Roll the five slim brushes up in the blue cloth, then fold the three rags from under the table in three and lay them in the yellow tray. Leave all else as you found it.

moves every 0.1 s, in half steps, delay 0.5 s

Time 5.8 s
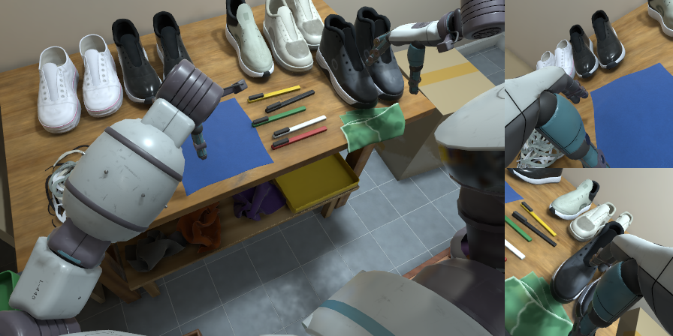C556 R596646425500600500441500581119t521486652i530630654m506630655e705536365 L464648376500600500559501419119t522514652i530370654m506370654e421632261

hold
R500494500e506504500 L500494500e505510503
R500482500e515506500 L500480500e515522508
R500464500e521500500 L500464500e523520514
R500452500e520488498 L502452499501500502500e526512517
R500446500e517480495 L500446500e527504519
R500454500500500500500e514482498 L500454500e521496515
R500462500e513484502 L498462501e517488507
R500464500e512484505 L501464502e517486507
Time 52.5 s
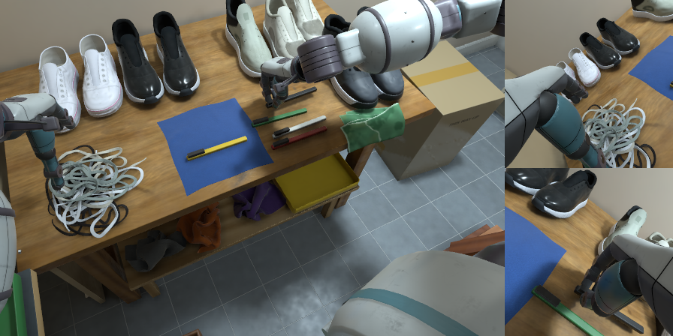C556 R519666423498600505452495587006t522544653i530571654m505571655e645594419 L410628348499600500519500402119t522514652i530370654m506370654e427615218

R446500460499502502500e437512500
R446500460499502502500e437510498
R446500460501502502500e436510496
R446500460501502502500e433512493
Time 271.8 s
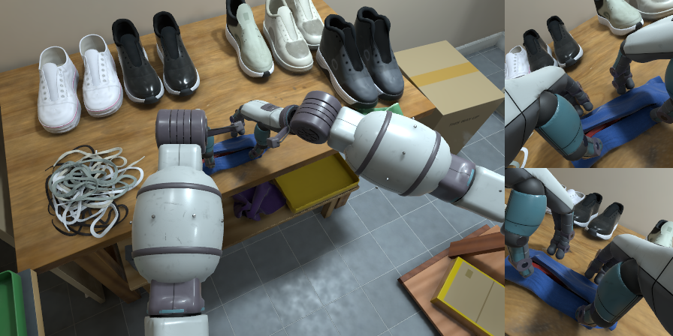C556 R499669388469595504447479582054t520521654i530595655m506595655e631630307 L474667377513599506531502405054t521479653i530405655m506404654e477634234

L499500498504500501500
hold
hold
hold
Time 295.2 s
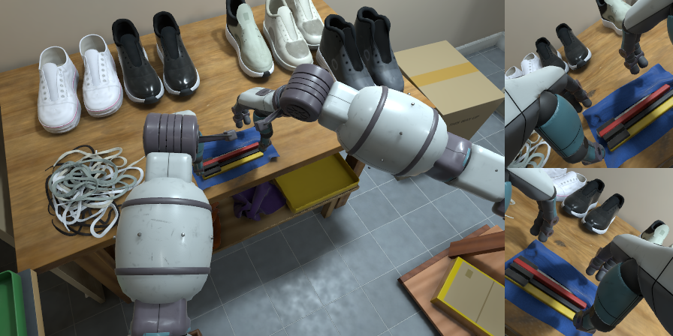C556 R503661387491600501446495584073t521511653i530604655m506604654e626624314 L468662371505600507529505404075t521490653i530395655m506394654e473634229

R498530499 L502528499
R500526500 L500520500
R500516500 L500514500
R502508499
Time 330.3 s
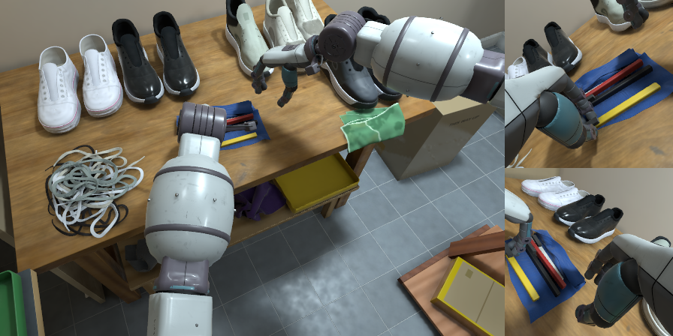C556 R516655417484599495424491564050t522523653i530593654m506594654e637592338 L473672386498600504530505405006t521456653i530429655m506429654e476628244

L499468502
L497466505
L497472509
L491480519500502500500
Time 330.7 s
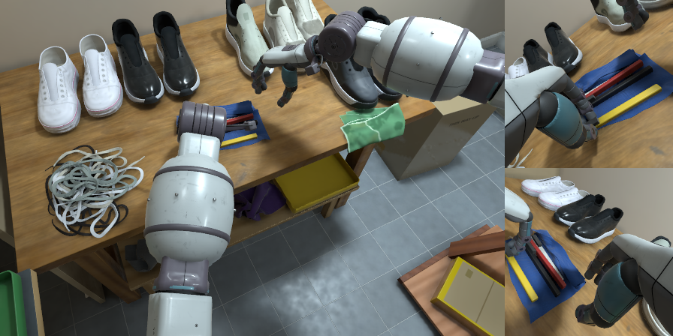C556 R516656417484599495424491564050t522523653i530593654m506594654e637592338 L473671386498600504530505405006t521456653i530430655m506430654e476628244

L487486527
L486494529500502500500
L486498529500502500500
L486500529500502500500
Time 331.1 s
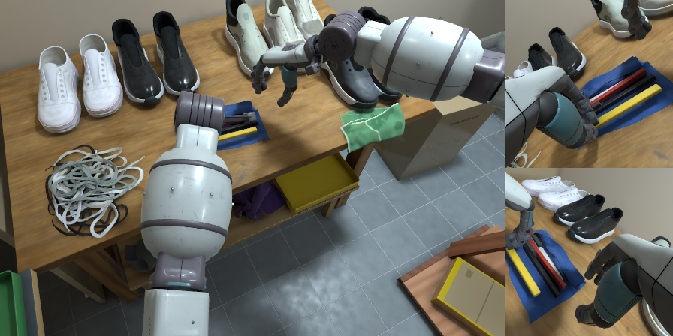C556 R516655417484599495424491564050t522523653i530593654m506594654e637592338 L473665387498600504530505405006t521456653i530430655m506430654e475627245

L486500529500502500500
L486502531501502502500
L486504529501502502500
L488506529501502504500
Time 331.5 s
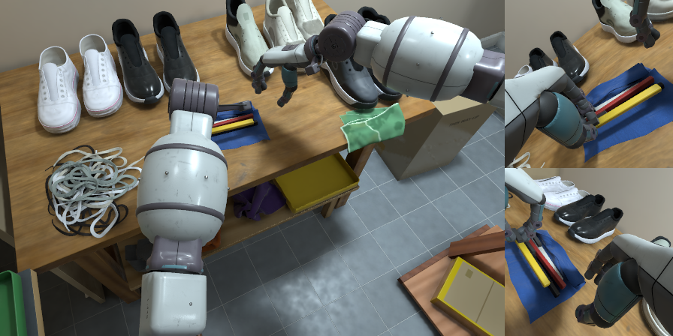C556 R516655417484599495424491564050t522523653i530593654m506594654e637592338 L470663392499600504529504404006t521456653i530430655m506430654e475624250

L489506526499502504500
L491508519
L494504514501500502500
L497504505501500502500
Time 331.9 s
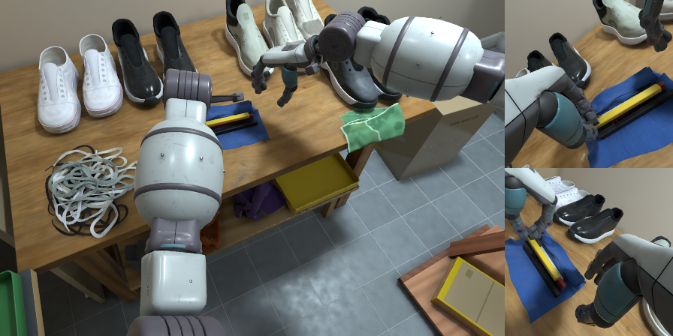C556 R516655417484599495424491564050t522523653i530593654m506594654e637592338 L467663399498600504527504404006t521456653i530430655m506430654e476619256

hold
hold
hold
hold
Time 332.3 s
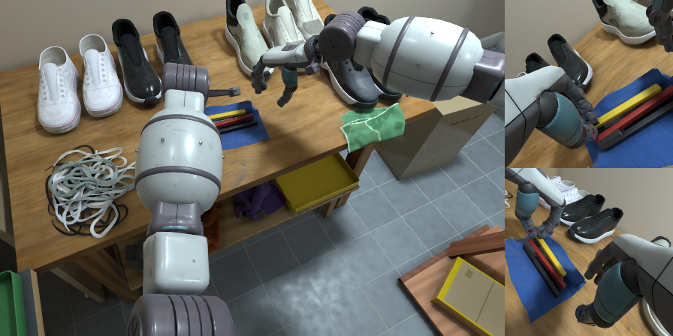C556 R516655417484599495424491564050t522523653i530593654m506594654e637592338 L465664404496600503526504404006t521456653i530430655m506430654e477615262

L500506500501500502500
L500510500499500504500t503486496i500511497
L502514499499500504500
L502510501499500504500
hold
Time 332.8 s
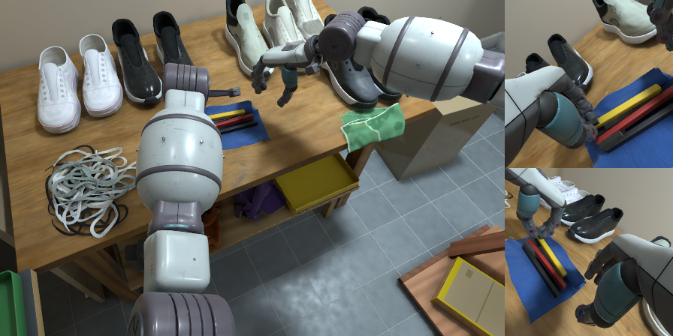C556 R516655417484599495424491564050t522523653i530593654m506594654e637592338 L465664404495600503526505404006t521456653i530430655m506430654e478615262

L500502500t501484495
hold
hold
hold
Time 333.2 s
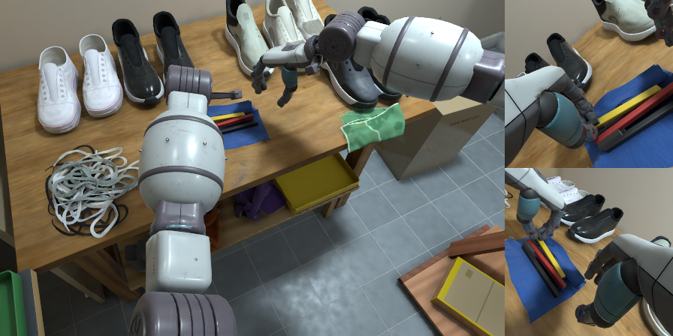C556 R516655417484599495424491564050t522523653i530593654m506594654e637592338 L465666404493600503526505404006t521457653i530430655m506430654e478615262

Lt502486496i499509497m500504499
Lt501493498i499503498m500499500
Lt501501499i500496499m500495500
Lt500504500i500494499m500494500
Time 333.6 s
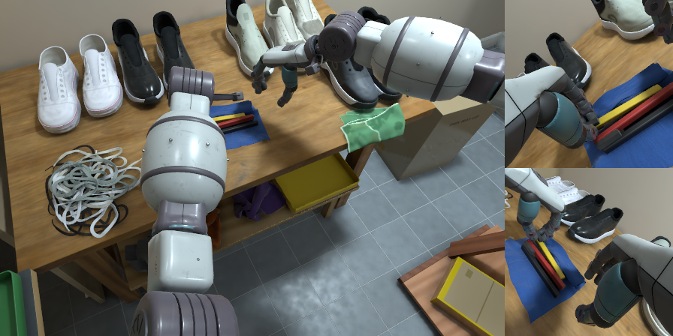C556 R516655417484599495424491564050t522523653i530593654m506594654e637592338 L465667404492600503526505404006t521457653i530430655m506430654e479615263

Lt500505500i500494500m500495500
Lt500505501
Li500499500m500499500
hold
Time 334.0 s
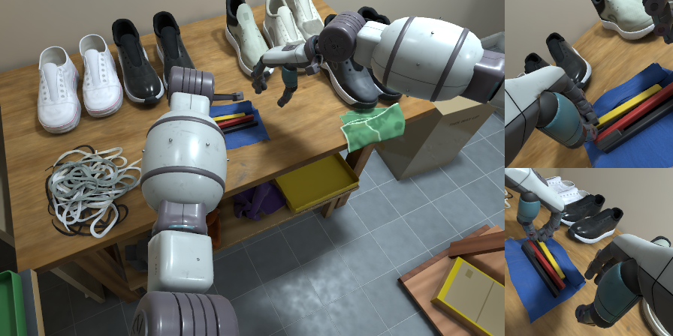C556 R516655417484599495424491564050t522523653i530593654m506594654e637592338 L465667404492600503526505404007t521457653i530429655m506429655e479615262

hold
Lt500499500
hold
hold
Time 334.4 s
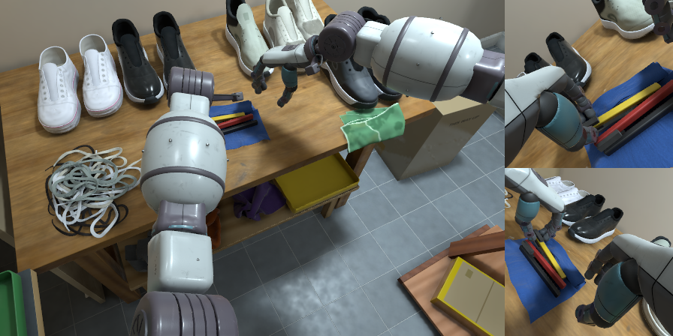C556 R516655417484599495424491564050t522523653i530593654m506594654e637592338 L465667404492600503526505403017t521460653i530423655m506423654e479615262

hold
hold
L500492500
L500482500501500498500
